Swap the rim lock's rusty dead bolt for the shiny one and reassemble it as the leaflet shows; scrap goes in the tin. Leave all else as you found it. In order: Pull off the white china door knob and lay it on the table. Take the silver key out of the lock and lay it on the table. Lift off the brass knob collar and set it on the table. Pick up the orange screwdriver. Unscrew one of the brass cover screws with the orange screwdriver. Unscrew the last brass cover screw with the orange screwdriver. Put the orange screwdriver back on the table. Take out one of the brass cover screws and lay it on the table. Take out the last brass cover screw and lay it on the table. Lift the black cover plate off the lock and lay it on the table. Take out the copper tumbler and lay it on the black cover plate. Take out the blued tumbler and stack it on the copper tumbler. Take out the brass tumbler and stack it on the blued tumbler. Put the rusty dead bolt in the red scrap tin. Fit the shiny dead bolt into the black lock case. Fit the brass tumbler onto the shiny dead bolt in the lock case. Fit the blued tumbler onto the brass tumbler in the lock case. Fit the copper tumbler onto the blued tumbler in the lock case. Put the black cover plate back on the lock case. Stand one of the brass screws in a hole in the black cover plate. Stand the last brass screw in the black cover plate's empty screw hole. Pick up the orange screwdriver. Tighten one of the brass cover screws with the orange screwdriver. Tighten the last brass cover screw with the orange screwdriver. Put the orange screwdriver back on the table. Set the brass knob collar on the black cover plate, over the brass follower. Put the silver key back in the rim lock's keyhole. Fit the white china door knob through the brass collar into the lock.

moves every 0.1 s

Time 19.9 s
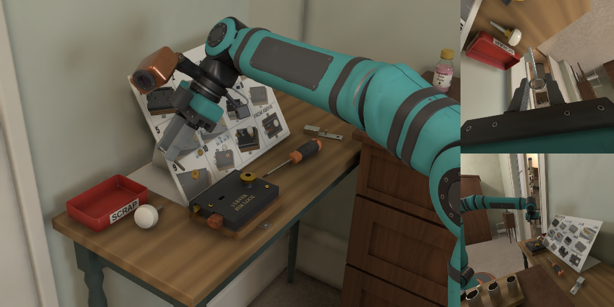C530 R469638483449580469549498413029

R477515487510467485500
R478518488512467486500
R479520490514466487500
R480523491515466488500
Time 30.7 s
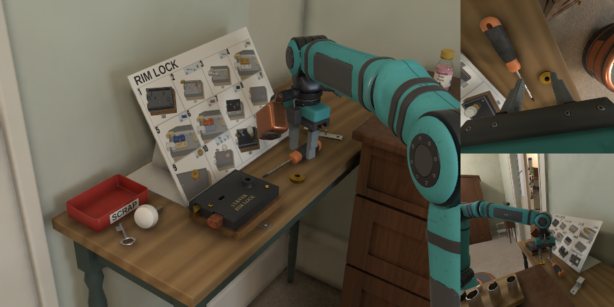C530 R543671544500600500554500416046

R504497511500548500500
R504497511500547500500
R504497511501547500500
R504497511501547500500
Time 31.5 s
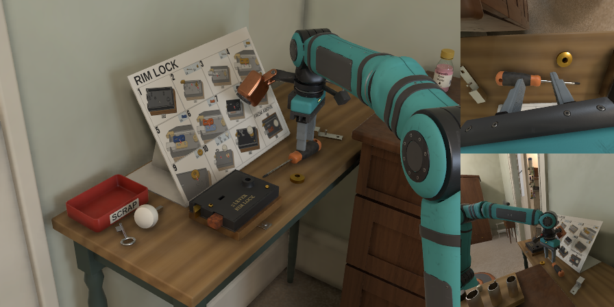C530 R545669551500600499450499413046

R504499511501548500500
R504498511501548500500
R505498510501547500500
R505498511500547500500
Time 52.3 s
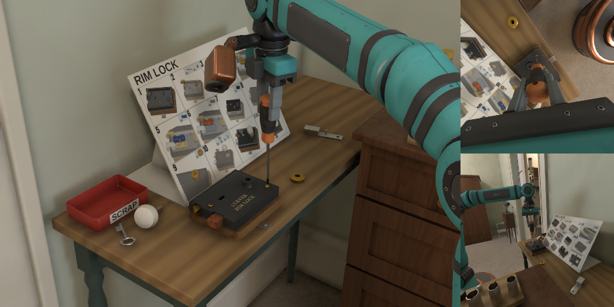C530 R519630509500600499539499408031

R501499502501572500500
R501499502501572501500
R502499502500572501500
R503498501500572500500
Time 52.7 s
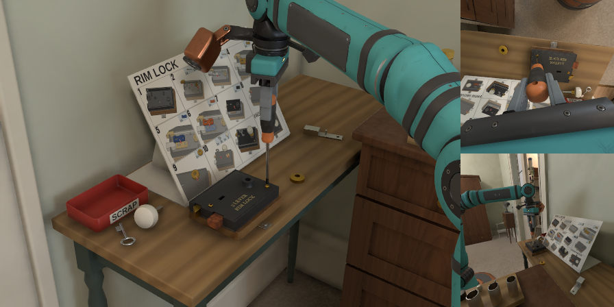C530 R520630510500600500460500408031

R503498500500572500500
R503498500500572499500
R504499499501571500500
R504499499501571499500
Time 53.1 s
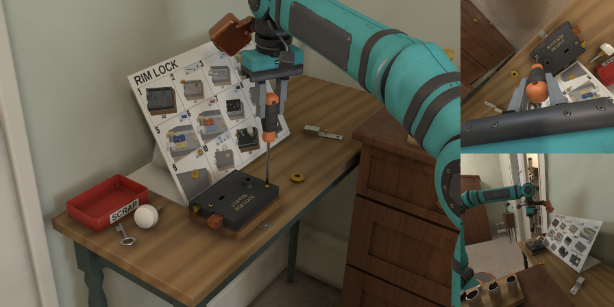C530 R520630510499600499406499466031

R504499498500572500500
R503498498500572500500
R503499498500572500500
R502499497500572499500
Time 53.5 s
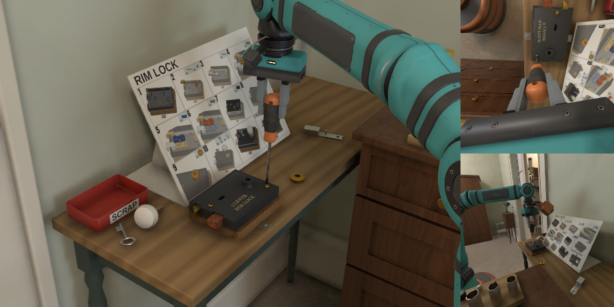C530 R521630510499600500411499545031

R502501496499572499500
R501502496499572499500
R501503496499572500500
R500503496500572500500
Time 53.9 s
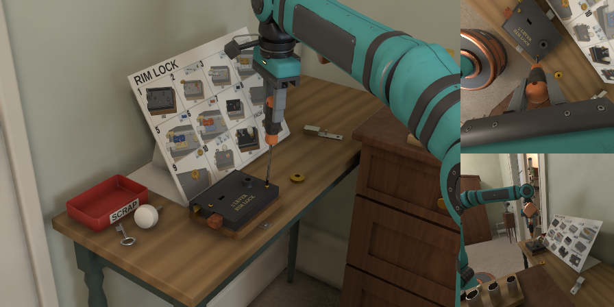C530 R522631509500600500472500596031

R500502496500572500500
R499501496500561500500
R500500499499522500500
R501500500500479500500
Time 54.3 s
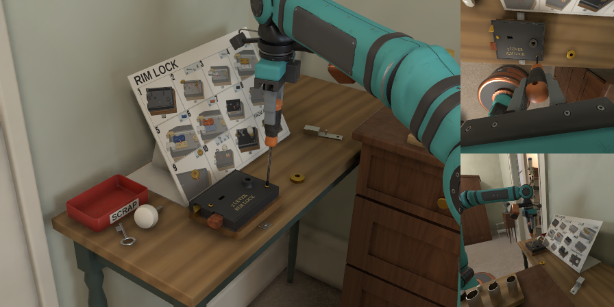C530 R522632508500600501537500593031

R501500501500447500500
R501500502500434500500
R500500502500429500500
R500500502500428500500
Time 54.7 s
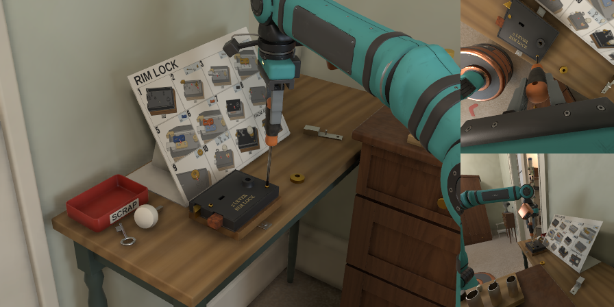C530 R522632509500600500475500597031

R500500501500427500500
R499500501500427501500
R499500501500427500500
R498500501500427500500
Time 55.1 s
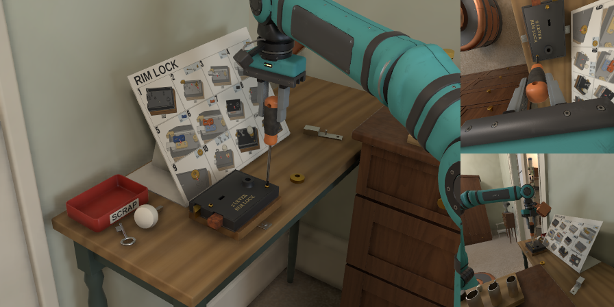C530 R521632510500600500412500548031

R498500500500427500500
R498500500500427500500
R498500499500427500500
R498500499500427500500
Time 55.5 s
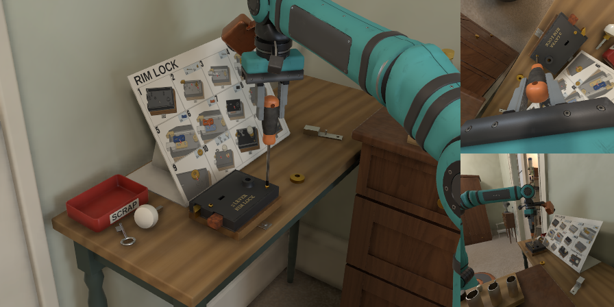C530 R520632510500600500405500469031

R498500498500426500500
R498500498500426500500
R498500497500427500500
R499500497499427500500
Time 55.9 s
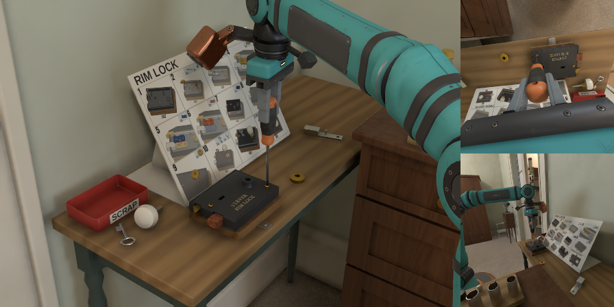C530 R520632510500600501458500409031

R499500497500427500500
R500500497500427500500
R500500496500427500500
R501500496500427500500
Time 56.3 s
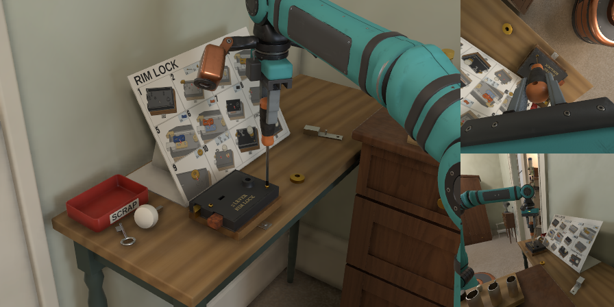C530 R519632509500600500537500407031

R501500497500427500500
R502500497500429500500
R502500498500447500500
R501500498500469500500
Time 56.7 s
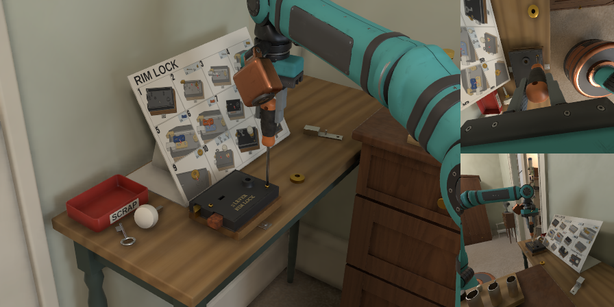C530 R520632508499600500588500452031

hold
hold
hold
hold
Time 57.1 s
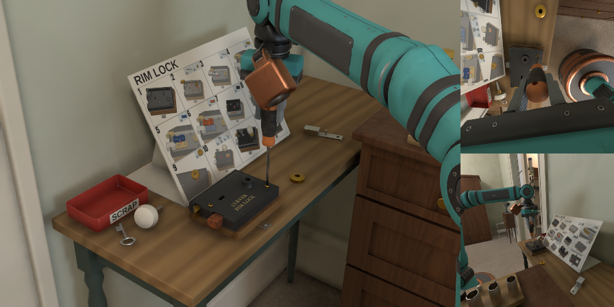C530 R520632508500600500595500468031

R501497498500477500500
R502493498500457500500
R501493498500473500500
R500493499500511500500
